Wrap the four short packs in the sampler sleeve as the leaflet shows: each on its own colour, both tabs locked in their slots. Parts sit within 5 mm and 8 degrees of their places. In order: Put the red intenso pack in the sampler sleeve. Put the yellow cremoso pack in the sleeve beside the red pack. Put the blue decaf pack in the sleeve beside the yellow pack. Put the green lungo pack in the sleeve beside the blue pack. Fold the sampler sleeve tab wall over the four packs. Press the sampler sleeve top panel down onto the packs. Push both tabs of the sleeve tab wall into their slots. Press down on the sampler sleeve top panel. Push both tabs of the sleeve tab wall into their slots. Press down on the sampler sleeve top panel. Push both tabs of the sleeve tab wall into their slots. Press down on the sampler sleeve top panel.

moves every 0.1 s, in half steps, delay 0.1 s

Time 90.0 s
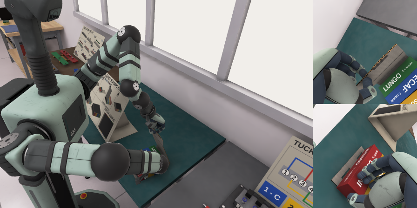C536 R497696385500600501452499588027t513520604i518559605m504560605r490560602e479599325 L507659410483598491414481452000t515466590i515451592m505462553r491464547e477565450

L487506494495504507500i500499500
R497508496i500501501 L483506497494506509500t501502500i500497500
R498502498 L480506500494508511500t500508500i499494500m500501503r500501502
R495476497 L474506505494514513500t499514501i498490499m500501506r500502505
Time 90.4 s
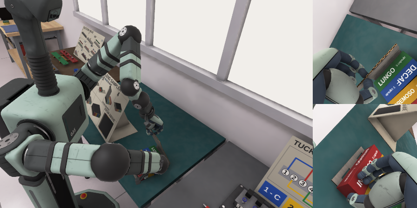C536 R497695385500600501452499588028t513520604i517559606m503560606r490560602e479599325 L504660409477597488414474456001t516468590i515448592m505462553r491464547e478566453

R493444495498498498500m500500501 L471506506494518513500t498515501i498489499m500502506r500502506
R491412494m500499500 L465506509494520513500t499512501i499490499m500500505r500501505
R488396492i500499499m500498499 L461506507494520513500t499509501m500500502r500500504
R491390494e463440475 L463508507494520513500t499505500m500499504
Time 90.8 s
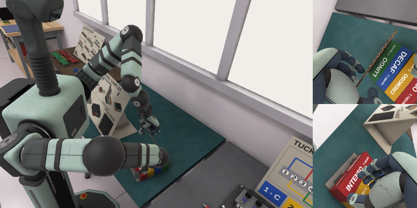C536 R496677384501600500451500587027t513520604i517559606m503560606r490560602e473587322 L496661411465593488412463471023t514485591i513435591m505464560r491466554e477567460

R495390495e463446478 L469508506496518513500m500500503r500500502
R504392501e467452488 L480506504498510509500
R518398509e476462502 L488500500
R543420524
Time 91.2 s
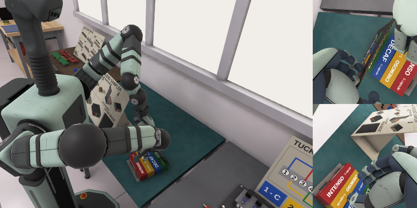C536 R497658384501600500451500587027t513520604i517559605m503559605r490560602e466577319 L492662412459591489412458477025t513487591i513435591m505464563r492466555e478568464

R566448538 L496498501500500500500
R581486550
R578516548 Li500500501
R544546530 L500500500
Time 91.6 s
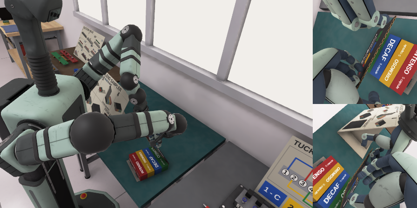C536 R514654394500600500451500587027t513520604i517559605m503559605r490560602e473581331 L492662412459591489412458477025t513487591i513434592m505464563r492466555e477568464

R508558509
R489542496
hold
R495500497 Li500500499
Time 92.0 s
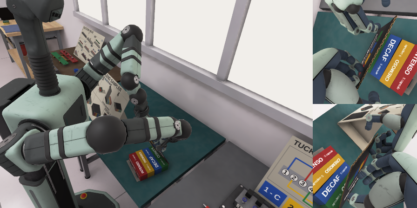C536 R514661394500600500451500587027t513520604i517559605m503559605r490560602e475585333 L492662411459591489412458477025t513487591i513434592m505464563r492466555e477568464

hold
hold
hold
L498500500
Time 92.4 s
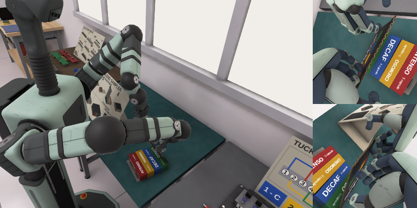C536 R514661394500600500451500587027t513520604i517559605m503559605r490560602e475585333 L493662412459591489412458477025t513487591i513434591m505464563r492466555e477568464

hold
hold
hold
R483506495494502503500 L498496500t500497500i500503501
R468514490491504506500 L500490502500504500500t501494500i501507501
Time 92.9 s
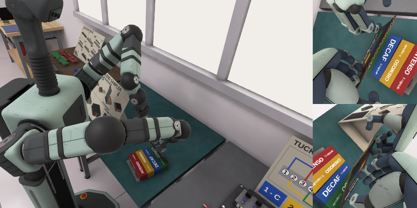C536 R513662393499600499452501587027t513520604i517559605m503559605r490560602e475585333 L493662412459591489412458477025t513486591i513434591m505464563r492466555e477568464

R459518489487504508500 L519478515500518498500t501490500i501510500
R458518492486502511500 L539474525499534494500t500498500i500502499
R458520496486500513500 L558494528492544489500t500494498i501506497m500500498r500500498
R461522497485502515500i500501500 L570520523485550487500t500504500i500502500m500499500r500500501
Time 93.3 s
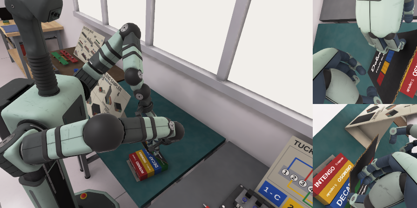C536 R504665391492599490453505588027t513520604i517559605m503559605r490560602e474583334 L500659416461592496408461497015t514480590i514441591m505464562r492466555e476569471

R461524497485502515500 L577540518483550485500t501500500i500504501m500499500r500500501
R460524495486502513500 L578546514483550485500t501499501m500500501r500500501
R456526494488500510500 L578552512483552485500e525572548
R456526492489500508500 L574554513483552485500t500498499i501503499
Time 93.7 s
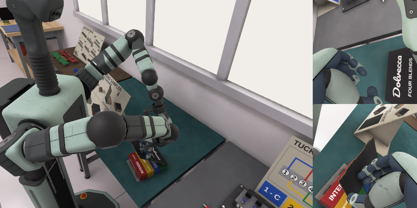C536 R496671391483596480453510588027t513520604i517559605m503559605r490560602e475584337 L517668419468595497411471535012t515478591i514445592m505463562r492466556e480581482

R456528494493500503500e506510499 L561560511481552483500t500492497i501508496m500500498r500500498
R460530493495500497500 L546564508481552483500t500499500i500501500m499500500r501500500
R462528493499500492500 L527570505483550483500i499497501m500500501r500500501
R464528491500498488500i501501501 L510576500483550485500t500502501i499495502m500500501r500500501
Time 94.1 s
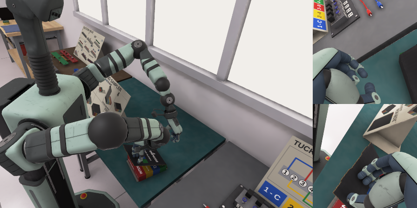C536 R488678389484596476454514587027t513520604i517559605m503559605r490560602e475585336 L528684421477597494431488571008t515476590i515446591m505464562r492466556e484594487

R468526494503498483500 L495584497483550485500
R471524495505498481500 L489586494483544487500
R477522496507498482500 L482574491490528492500
R483518495507496484500 L480554490
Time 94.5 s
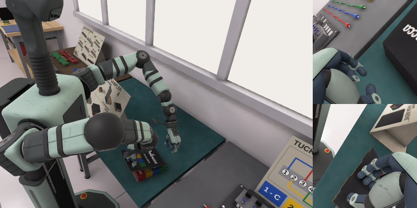C536 R483682389495598478454517587027t513520604i518560606m503559605r490560602e474583333 L527699420482598490451500587009t514476590i514445592m505463562r492466556e487607487

R489510496506498489500i500499499 L486528492
L493508495
hold
Ri499500500
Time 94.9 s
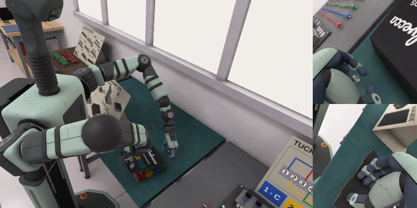C536 R482684389500598481454517587027t513520604i518559605m503559605r490560602e474583332 L525703419482598490451500587009t514476590i514445592m505463562r492466556e488609486

L498498498
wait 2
R497500496 L497496496
hold
Ri500501500
hold
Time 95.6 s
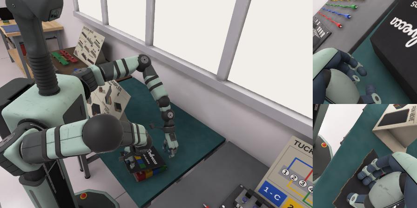C536 R483684388500598481454517587027t513520604i517559605m503559605r490560602e474583332 L525702419482598490451500587009t514476590i514445592m505463562r492466556e488609486

hold
L487474494
L475450486e487476515
Ri501500500 L454450474
L436466465
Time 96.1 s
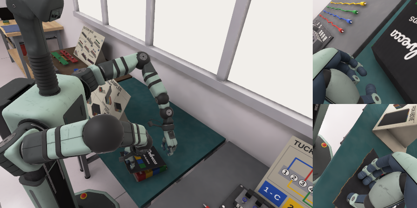C536 R483684388500598481454517587027t513520604i517560605m503559605r490560602e474583332 L520695416482598490451500587009t514476590i514445592m505463562r492466556e486605489

L429480460
L429490460
L441510466
L459524475
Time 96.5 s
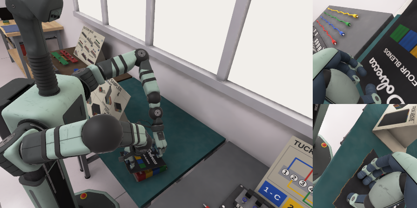C536 R482684388500598481454517587027t513520604i518559605m503559605r490560602e474583332 L507694409482598490451500587009t514476590i514445592m505463562r492466556e486603488

L477528488
Ri499500501 L491522496
Ri499500500 L496516499
R493502497 L496510499
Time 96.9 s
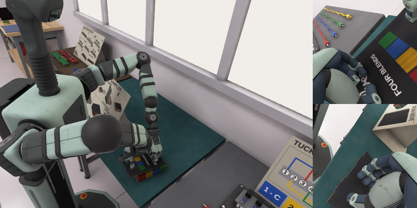C536 R483684388500598481454517587027t513520604i518560606m503559605r490560602e474583332 L504698407482598490451500587009t514476590i514445591m505463562r492466556e487606487

R480518490500498498500
R464534482501498496500 Lt500501501
R462542481503500495500 L498502498
R470540483503500495500
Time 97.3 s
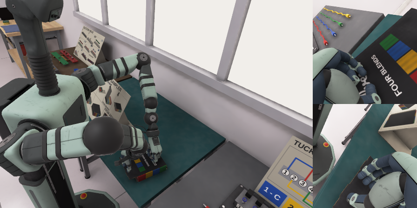C536 R477691385503598482454517587027t513520604i517559605m503559605r490560602e475586331 L504699407482598490451500587009t514476590i514445591m505463562r492466556e487606487

R484534489505498493500
R491526496506498489500
R496520499506498487500
R498518498506498487500
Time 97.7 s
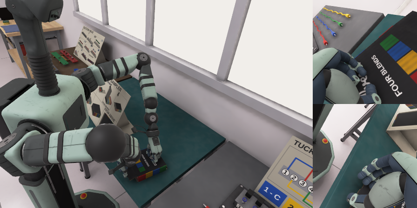C536 R475696385510598485454518587027t513520604i517559605m503558605r490560602e476589329 L504699407482598490451500587009t514476590i514445591m505463562r492466556e487606487

R500518498508498488500
R502518498508498488500
R504518499506498489500
R506516501502498491500 Lt500502501
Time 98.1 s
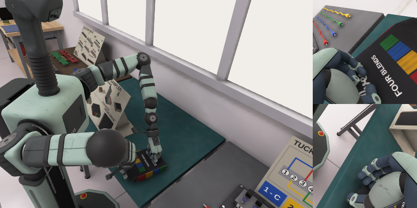C536 R476699385518598491454517587027t513520604i517559605m503559605r490559602e477592328 L504699407482598490451500587009t514476590i514445591m505463562r492466556e487607487

R504510499501498494500 Li500500501
hold
Rr499502501
hold
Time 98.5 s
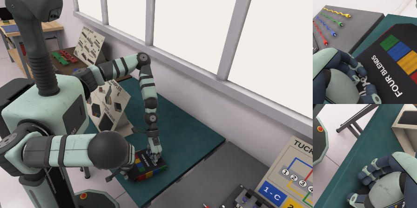C536 R477700385521597492453518587027t513520604i517559605m503559605r490559602e477592328 L504699407482598490451500587009t514476590i515445592m505463562r492466556e487607487

L496500501
L498494500t501501501
L503486504
L520480510
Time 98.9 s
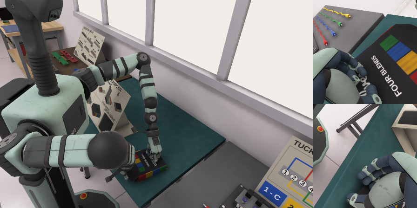C536 R477700385521597492453518587027t513520604i517559605m503559605r489559602e477592328 L505697408482598490451500587011t515477591i515445592m505463562r492466556e487606487

Rr500502501 L539480521t500499499i500500499
L552488529
L557496532
L557502532
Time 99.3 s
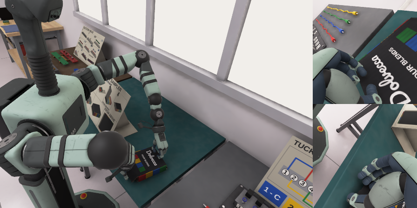C536 R477700385521597491453518587027t513520604i517559605m503559605r489559602e477592328 L516696414482598490451500587010t515477590i515445591m505463562r492466556e486604488

L552510529
L536530520e511530492
Re502510491 L516550509
R500502500 L498552500
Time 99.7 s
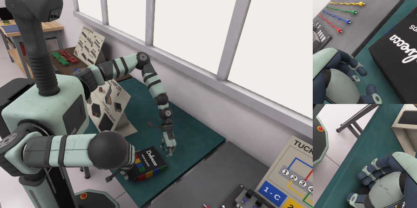C536 R477700385521597491453518587027t513520604i517559605m503559605r489559602e477593327 L522702417482598490451500587010t515477590i515445591m505463562r492466556e487609487

Rr500503500 L486540492
R502502502 L484522491
R507500503 L489508494
R509500504 L493498497
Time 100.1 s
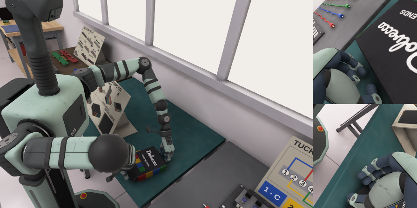C536 R477700386521597491453518587027t513520604i517559605m503559605r490560602e477594327 L520707416482598490451500587010t515477590i515445591m505463562r492466556e489612486

R511500506
R511500506 L498498498
R509500504
R509500504r499501501
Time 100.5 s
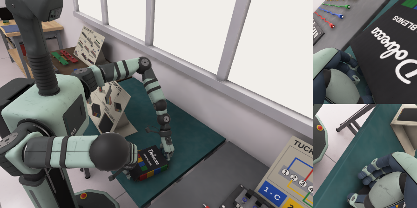C536 R480700387521597491453518587027t513520604i517559605m503559605r490561602e478594328 L520707416482598490451500587010t514476590i515445591m505463562r492466556e488612486

R509502504 L498500498
R509502504
R507504503r499501501 Lt501500501
R504502501
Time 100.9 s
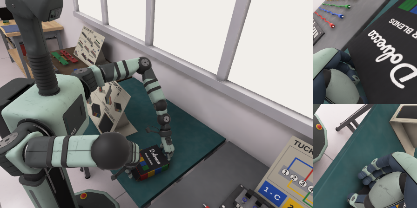C536 R481701388521597491453518587027t513520604i517559605m503559605r490560602e478594329 L520707416482598490451500587010t514476590i515445591m505463562r492466556e488612486

Rr499501501
Lt502499500
hold
R500500500r499500500
R502500500
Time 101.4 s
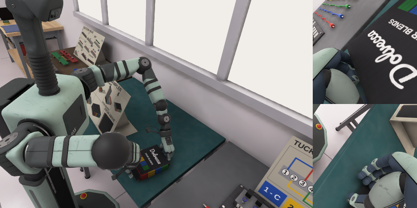C536 R482701388521597491453518587027t513520604i517559605m503559605r489560603e478594329 L521707416482598490451500587009t514476591i515445591m505463562r492466556e488612486

R504500501
R506500501
R507498503 L495498497t503500500
Rr500501500
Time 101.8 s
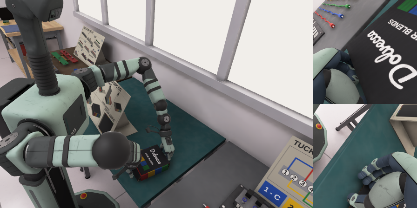C536 R482701388521597491453518587027t513520604i517559605m503559605r489560603e478595330 L521707416482598490451500587009t514476591i514445591m505463562r492466556e488612486

R504500501
L495498497
Rr499501500
Li500500501
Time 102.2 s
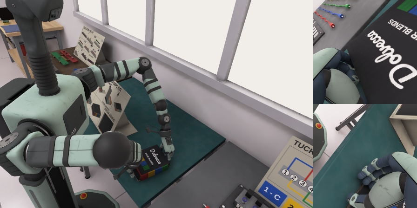C536 R483701389521597491453518587027t513520604i517559605m503559605r490560602e479595330 L521707416482598490451500587010t515476591i514445592m505463562r492466556e488612486

hold
Rr499501500
R500498500
R502498502 L495498497501500496500
L495498497505500493500i500501499
R502500502 L495498497504500491500
R502502502 L493498497504502491500
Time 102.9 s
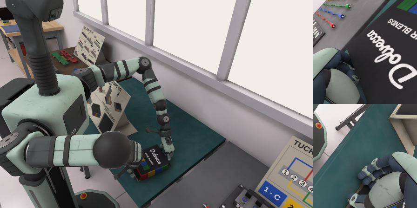C536 R483701389521597491453518587027t513520604i517559605m503559605r490560602e479595330 L521707416485598491451500587010t515476591i514445592m505463562r492466556e488611486

R502504502r498501500 L493498497504502491500
R502506500 L493498497507500493500
R504508499r498502501 L493498495505500493500t501499500
R506510499500502500500
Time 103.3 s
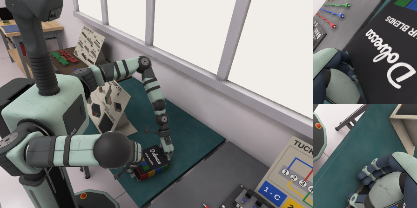C536 R483702389521597491453518586027t513520604i517559605m503559605r489558601e479596330 L521707417491599495451500587009t515476591i514445592m505463562r492466556e488611486

R506510499r499503502 L493500495502502498500
R502508500r499503501
hold
R502504500r499503501 Lt501500500
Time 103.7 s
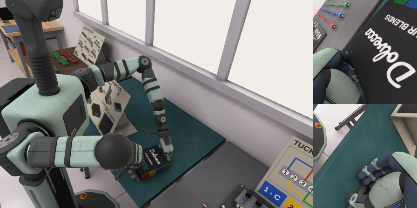C536 R484704389520598491453517587027t513520604i517559605m503559605r489559602e479597331 L521707416492600495451500587009t515476591i514445592m505463562r492466556e489610486

hold
Rr499504502
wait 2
Ri501500500
R504500501498502500500
hold
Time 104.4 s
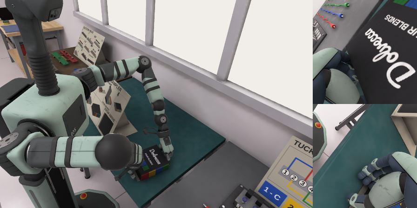C536 R484704389520598491453517587027t513520604i518559605m503559605r490559603e479597331 L521707416492600495451500587009t515476591i514445592m505463562r492466556e489610486

Li500499500
hold
Rr498504500
Ri499500500
R504500501 Li500501500
R504500501
hold
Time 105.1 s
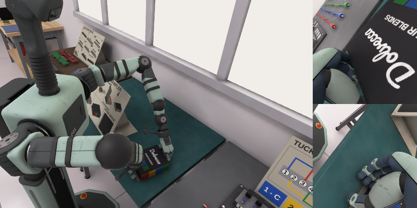C536 R484704389520598491453518587027t513520604i517559605m503559605r490560602e480597331 L521707416492600495451500587009t514476590i514445592m505463562r492466556e489610486

hold
R500500500
R498500498 L495500497
R498496498i501500500
R498494498
R498492498r499502501
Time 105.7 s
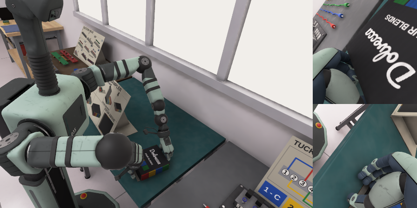C536 R484703389520598490454518587027t513520604i518559605m503559605r489562602e479597331 L521707416492600495451500587009t514476590i514445592m505463562r492466556e489610486

Rr499501501 L496498499
R500494500r499500500
Rr500499500
Rr500498500
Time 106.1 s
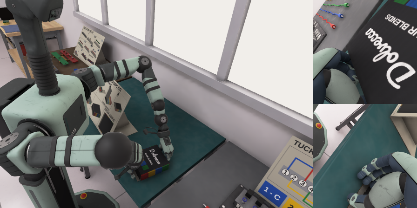C536 R484703389520598490454518587027t513520604i518559605m503559605r489562603e479596331 L521707416492600495451500587009t514476590i514445592m505463562r492466556e489610486

Rr500498500
Lt501501500
R498496498r500498499
R498492498
R500490498
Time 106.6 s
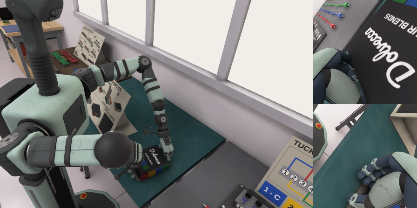C536 R484702389520598490454518587027t513520604i518559605m503559605r489560602e479595331 L521707416492600495451500587010t515476590i514445592m505463562r492466556e489610486

R500492498
hold
hold
hold
R500502500r500499500
